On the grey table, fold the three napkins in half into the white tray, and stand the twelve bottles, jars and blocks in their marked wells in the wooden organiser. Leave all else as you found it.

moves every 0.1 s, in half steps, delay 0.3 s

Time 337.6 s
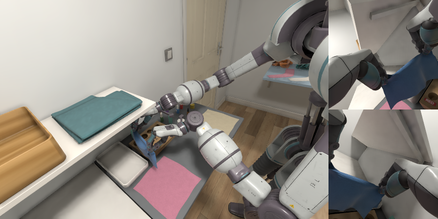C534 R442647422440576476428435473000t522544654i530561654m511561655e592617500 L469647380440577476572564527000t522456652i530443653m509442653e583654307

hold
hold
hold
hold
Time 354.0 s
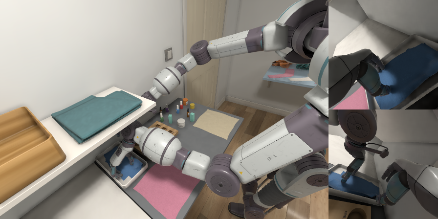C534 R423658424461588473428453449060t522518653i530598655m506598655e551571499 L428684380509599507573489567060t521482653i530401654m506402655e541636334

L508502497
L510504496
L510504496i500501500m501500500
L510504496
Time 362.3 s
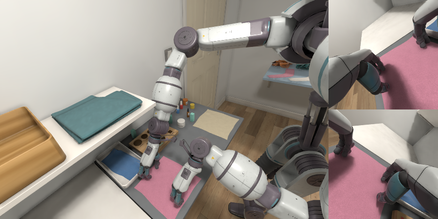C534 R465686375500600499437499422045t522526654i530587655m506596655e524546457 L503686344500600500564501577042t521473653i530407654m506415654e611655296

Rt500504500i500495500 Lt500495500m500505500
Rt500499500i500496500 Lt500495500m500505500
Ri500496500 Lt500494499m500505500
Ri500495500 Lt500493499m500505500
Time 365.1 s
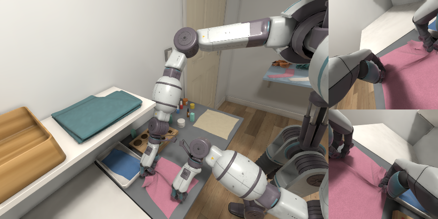C534 R465686375500600499437500422000t515556648i530557653m506576651e524547456 L503687344500600500564500577000t525428646i530416653m507448650e611655296

Rt510522490
hold
hold
hold
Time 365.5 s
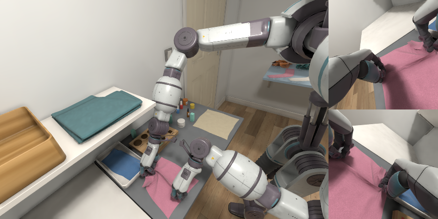C534 R465686375500600499437499422000t515556648i530557653m506576651e524547457 L503687344499600499564501577000t526428646i531416653m508448650e611655296

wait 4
R501500502499500503500 L498496501498500501500
R502492503496500505500 L501488502495500503500
R502480503493500507500 L500476504491500505500
R502470503489500509500i498481490m500495498 L502470503491500508500
R504468502487500510500t510515493i499488493 L504466502489500509500
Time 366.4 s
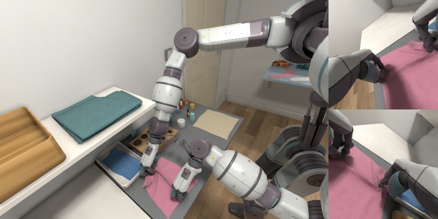C534 R465686375499600499437498422000t515557648i530557653m506576652e525548460 L503687344498600498564502577000t525428646i531416653m507448650e611655296

R506476501488500507500 L504474502490500506500t496517507i499498502m498492504
L501486502493500504500t496516507i499500502
Lt496519506i499501501m499489504
R499502498 Li500504500
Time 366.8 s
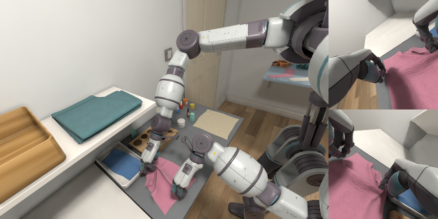C534 R466680375492599492437489423000t515563645i529549649m506576652e531554473 L503680344493599491563511577000t525428646i531416653m507448650e610655296

L499502498i500505500
Li500505500
Li500505500
R500500500 L500500500t499507500i500508500m500493500
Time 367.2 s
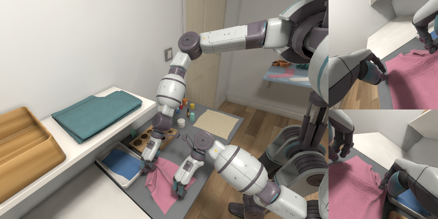C534 R465679375491599490438487423000t515563645i529548649m506576652e531554474 L503679344491599489563514576000t523446652i530418655m506437654e609655296

R500498500500498500500 Lt500511500i500504500m500489500
L499500498502502499500t500505500i500505500m500495500
R500502500500496500500 L498500497503504498500t500504500i500499500m500496500
R500502500500496500500 L498500497503504498500t500503500m500498500
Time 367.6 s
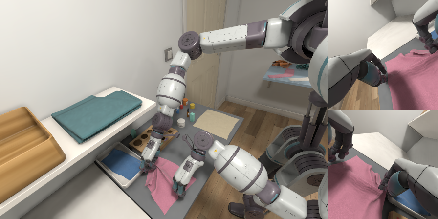C534 R465679375491599490438487423000t515563645i529548649m506576652e531554474 L503679344492599489563514576002t521451653i530426655m506432654e609655296

R500500500500494500500 L496500498502504496500t500506500i500494500m500494500
R500502500499494498500 L494500499502504496500t500502500i500499500m500498500
R500502500499494498500 L494500499505504497500t500504500i500496500m500496500
R500502500500494500500 L494500499505506497500t500502500i500498500
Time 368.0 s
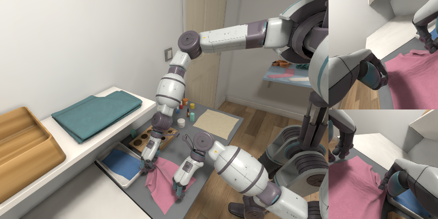C534 R465678375491599490440487421000t515563645i529548649m506576652e530553473 L503679344493599492565511575012t521458653i530426655m506426655e609655295

R500500500500494500500 L494500501503506498500t500505500i500495500m500495500
R500500500500494500500 L493500504503504498500t500508500i500493500m500493500
R500500500500496500500 L490502506502504496500t500510500i500490500m500490500
R500502500500496500500 L485502507502506496500t500511500i500489500m500489500
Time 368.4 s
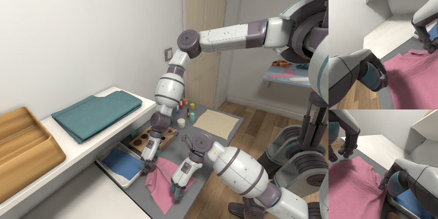C534 R465679375492599489444487419000t515563645i529548649m506576652e530551472 L501679344495600494568508573020t521462653i530422655m506422655e608655294

R500502500500494500500 L484504508503506498500t500511500i500489500m500489500
R500502500500494500500 L484504508503504498500t500511500i500489500m500489500
R500504500500496500500 L484506508503504498500t500510500i500491500m500491500
R501504502500496500500 L486506508503504498500
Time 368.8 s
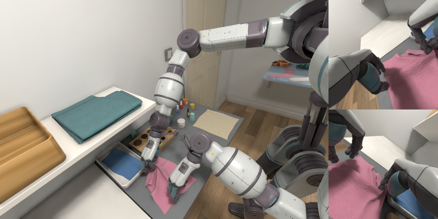C534 R465679375493599489446487417000t515563645i529548649m506576652e529550470 L499679345497600496571505570044t521474653i530410655m506410655e606655294

R499504503 L491508505502504499500
R498502501500498500500 L495510503
L497514502
R502502499 L497516502502500499500
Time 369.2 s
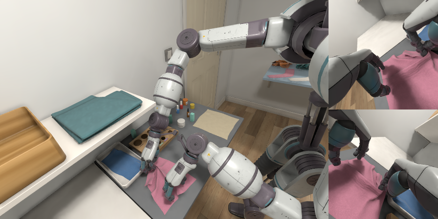C534 R466679375493599488449486415000t515563645i529548649m506576652e529550470 L496680347499600499573502568065t521485653i530399655m506399655e604655295

R502502499 L497518502e498500497
L498518501
R500502500 L501514502
L501508502
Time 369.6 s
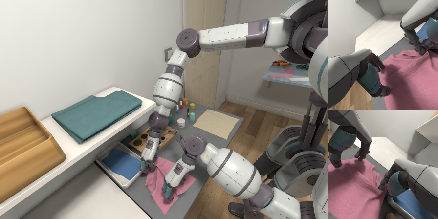C534 R465680375493599488450487414000t515563645i529548649m506576652e528550469 L495683347499600499573501568066t521485653i530399655m506399655e604655295

R500502500 L500504500
hold
hold
hold
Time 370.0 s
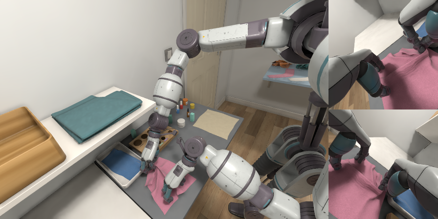C534 R465680375493599488450486414000t515563645i529548649m506576652e528551469 L495686348499600499573501568066t521485653i530399655m506399655e604655295

L500502500
hold
L500504500
L500504500
L500506500
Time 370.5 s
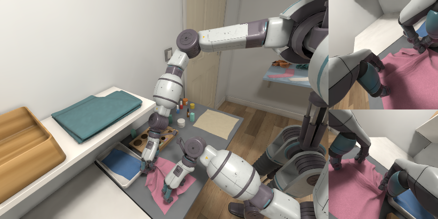C534 R465680375493599488450486414000t515563645i529548649m506576652e528551469 L495686348499600499573501568066t521485653i530399655m506399655e604655295

hold
R500500500 L501506502
hold
L500504500t501496500i500502500m500502500
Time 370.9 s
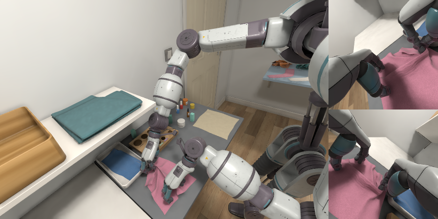C534 R466680375493599488450486414000t515563645i529548649m506576652e528551469 L495687348499600499573501568066t521485653i530399655m506399654e604655295

Lt501493500i500505500m500505500
hold
Li500505500m500505500
Li500505500m500505500
Li500505500m500505500
L500504500t500495500i500506500m500505500
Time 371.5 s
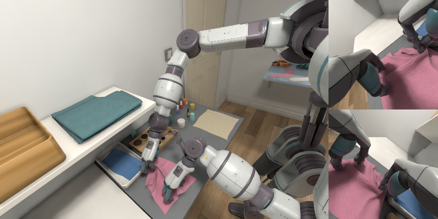C534 R466680375493599488450486415000t515563645i529548649m506576652e528551469 L495686348499600500573501568059t521482653i530404655m506402654e604655295

Li500506500m500505500
Lt500495500i500506500m500505500
Lt500495500i500506500m500505500
Lt500495500i500507500m500505500
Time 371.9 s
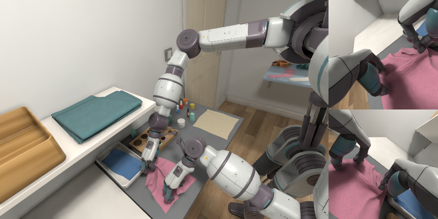C534 R466680375493599488450486415000t515563645i529548649m506576652e528551469 L495686348499600500573501568052t521481653i530410655m506407654e604655295

Lt500495500i500507499m500505500
Lt500495500i500509499m500505500
Lt500494500i500508499m500505500
L500504500499500498500t500494500i500505500m500505500
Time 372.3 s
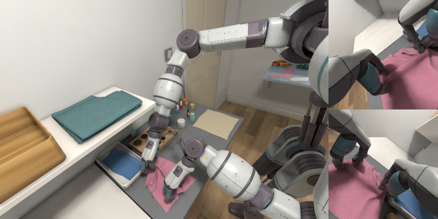C534 R466680375493599488450486414000t515563645i529548649m506576652e528551469 L495686348499600500573501568043t521477653i530415655m506414654e604655295

Lt500494500i500505500m500505500
Lt500493500i500505500m500505500
Lt500492500i500505500m500505500
Lt500491499i500506500m500505500
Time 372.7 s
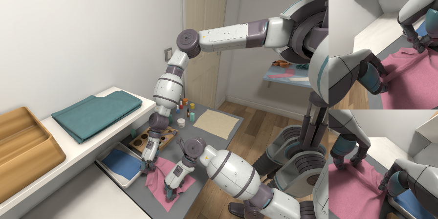C534 R466680375493599488450486415000t515563645i529548649m506576652e528551469 L495686348500600500573500568032t521474654i530423655m506420654e604655296

Lt500490499i500506500m500505500
Lt500490499i500506500m500505500
Lt500493500i500507500m500505500
Lt500494500i500507499m500505500
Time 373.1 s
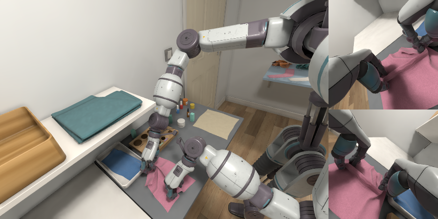C534 R466680375493599488450486415000t515563645i529548649m506576652e528551469 L495686348500600500573500568020t521468654i530429655m506426655e604655296

Lt500494500i500507499m500505500
Lt500493500i500503499m500505500
Rt507483508i501513506m500505503 Lt500493500m500505500
Rt507486508i501512505m500501503 Lt500498499m500505499
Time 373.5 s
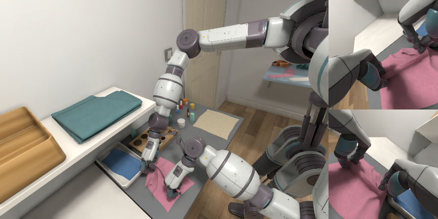C534 R466680375493599488450486414000t515563645i529548649m506576652e528551469 L495686348499600500573501568005t521460654i530437655m506433655e604655296

Rt507489507m500499502 L498504497t501486496i500507498m500503498
Rt507494504m500496500 Lt503472490i499517493m500507496
Rt507495504m500495500 L500500500500500500500t505461483i498525488m501510494
Rt507495504m500495500 Lt506461482i497526487
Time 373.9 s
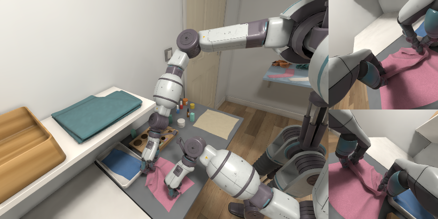C534 R466680375493599488450486415000t514559649i529553651m506577655e528551469 L495686348500600500573500568000t521457654i530438655m506438654e604655296

Rt507495504m500494500 Li496525487
Rt507495503m500493499 Lt506463483
Rm500492499 Li498526487m500511495
Rm501491498 Lt506463483m500511494
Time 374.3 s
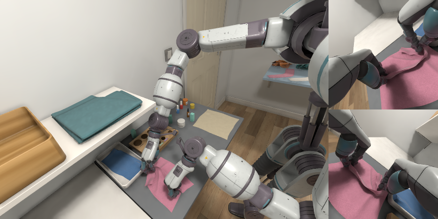C534 R465680375493599488450486414000t514561651i530556652m505574656e528551469 L495686348500600500573500568000t520454653i530439655m507439653e604655296

Rm501490498
Rm501490498 Lt507462483
Rm500489497
Rt508504499i500501500m501491495
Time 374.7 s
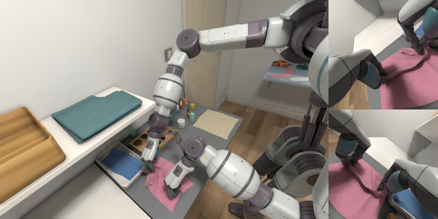C534 R465680375493599488450486414000t514559651i530556652m505572657e528551469 L495686348500600500573500568000t519454653i530438655m506439653e604655296

Rt509518493i499492496m501487493
Rt511531485i499484492m502483491
Rt511532484i499483491m502481490
hold
Rm500481490
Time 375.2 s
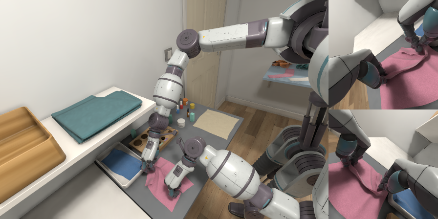C534 R465680375493599488450486414000t514560651i529554651m505570657e528551469 L495686348500600500573500568000t519453653i530438655m505439653e604655296

hold
hold
hold
hold
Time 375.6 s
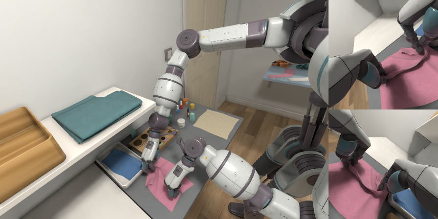C534 R465680375493599488450486414000t514561650i529553651m505571657e528551469 L495686348500600500573500568000t519453653i530438655m505439653e604655296

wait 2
Rt507490503i501511504m501495498
Rt506490503i502511504
Rt509519492i500491496m502486494
Rt511533484i499482491m502482491
Ri498484492
Ri496486492m503482491
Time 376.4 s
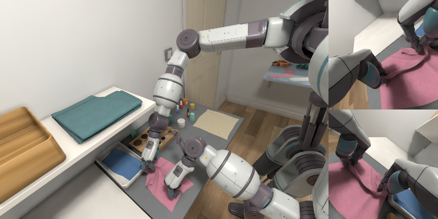C534 R465680375493599488450486414000t515559651i530555652m504570657e528551469 L495686348500600500573500568000t519453653i530438655m505439653e604655296

Ri499484491
hold
Rt505488504i501511504m498495498
Rt504488503i502511504
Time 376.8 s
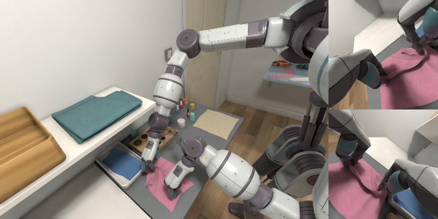C534 R465680375493599488450486414000t516563650i529553651m506570657e528551469 L495686348500600500573500568000t519453653i530438655m505439653e604655296

Rt504489503i503510504m498496498
Rt504493502i503508504m500496498
Rt503492502
Rt504509498i501497499m501492496
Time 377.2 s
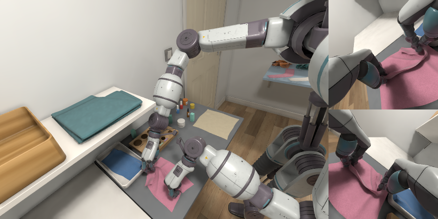C534 R465680375493599488450486414000t515561649i530555652m505570657e528551469 L495686348500600500573500568000t519453653i530438655m505439653e604655296

Rt506522491i498488494m502487493
Rt508530485i498482491m502484491
Ri499481490
Rt511528486m503483491
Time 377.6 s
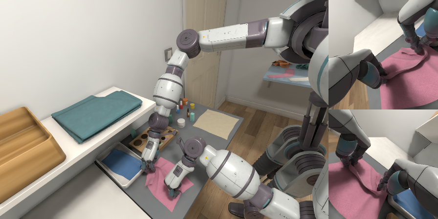C534 R465680375493599488450486414000t516562649i530556653m504569657e528551469 L495686348500600500573500568000t519453653i530438655m505439653e604655296

Rt506490503i504508503m502496498
Ri504508503m501496499
Rt504494501i504506502m500495498
Rt504501499i503501501m500494497
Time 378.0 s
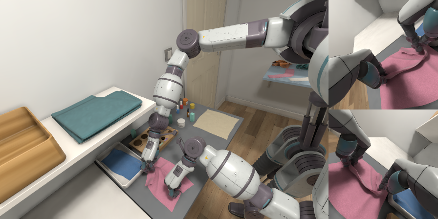C534 R465680375493599488450486414000t515562649i529556652m505570657e528551469 L495686348500600500573500568000t519453653i530438655m505439653e604655296

R500498500t506518493i500490496m501489494
R499494498t506517494
R499492498t504505499i498500500m502494497
R499492498500502500500t503491503i498509502m502498498
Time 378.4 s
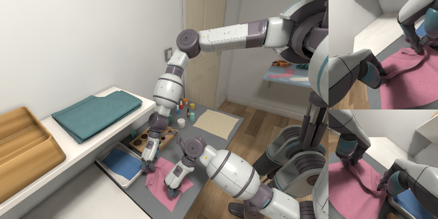C534 R465680375493599488450486414000t517562648i534554652m504568656e528551469 L495686348500600500573500568000t519453653i530438655m505439653e604655296

R499494498t502482504i498518503m501504499
R499492498t502487503i500511502m500500499
R498494501500502500500t502485504i502513503m500503500
R498494501t502493502i501506501m500501500
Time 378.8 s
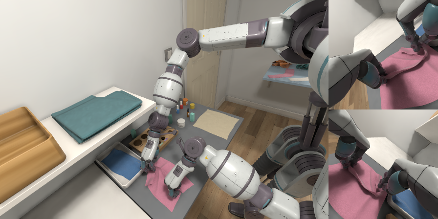C534 R465678375493599488449486415000t517560649i532558653m505570656e528549469 L495686348500600500573500568000t519453653i530438655m505439653e604655296

Rt501494501i500506500m501504500
R501496502t501497500i499502499m501501499
R501496502502502499500t501495500i499505500m501504500
R502496503t501498500i498502500m500501500
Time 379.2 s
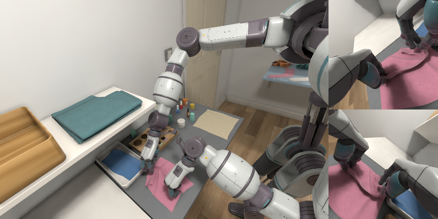C534 R465677375493599488448486415006t519545653i533571655m505572655e528548470 L495686348500600500573500568000t519453653i530438655m505439653e604655296

R502496503503500498500t501496500i498504500m500504500
R503500505t501498500
R501498502502502499500t501495501i499505500m500505500
R503500505t501498501i499502500m500501500
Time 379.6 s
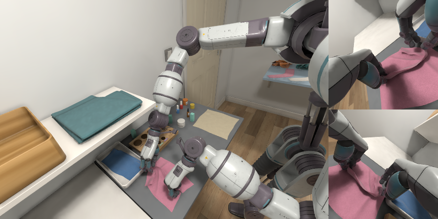C534 R466677376494599490448488416013t520541653i531575655m505575655e528546469 L495686348500600500573500568000t519453653i530438655m505439653e604655296

Rt501495500i500504500m500504500
R499498503502500499500t500493500i500506500m500506500
Rt500491500i500509500m500510500
R500500500t500490500i500511500m500511500
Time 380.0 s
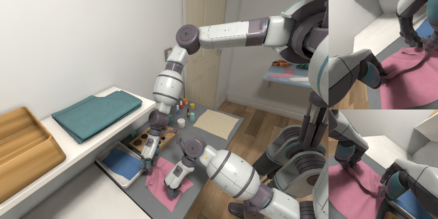C534 R466676377494599491447489416022t521537654i530579655m505579655e528545469 L495686348500600500573500568000t519453653i530438655m505439653e604655296

Rt500491500i500509500m500509500
hold
hold
hold
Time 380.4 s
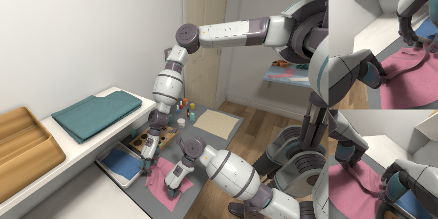C534 R466676377495599491447490416045t521526653i530591655m505592655e527544468 L495686348500600500573500568000t519453653i530438655m505439653e604655296

R503502501t500501500i500499500m500499500
R505504504502498499500t500502500i500498500m500498500
R509508506502494499500
R509510506503494498500t500502500i500498500m500498500
R509516506503494498500
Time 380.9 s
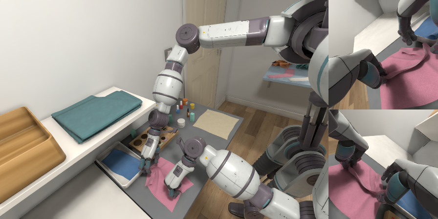C534 R466677377495599492447490416049t521523653i530593655m505593655e527544468 L495686348500600500573500568000t519453653i530438655m505439653e604655296

R505516504503496498500
R503518501503496498500
R502518499505498497500
R502522499505498497500
